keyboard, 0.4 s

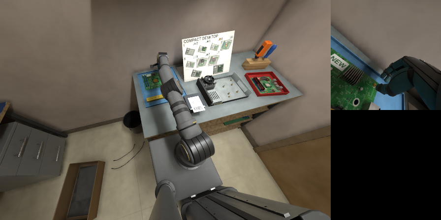R -48 619 755, -1 100 7, -16 -7 98, 15, tips 13 25 105, 17 53 105, 3 53 105. Base. Camera 673, 0 86 50, 100 0 0

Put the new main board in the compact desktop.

> a38 r12 s20 k3 q6 l1 z28 thumb 0 -13 0 index 0 13 0 middle 0 13 0
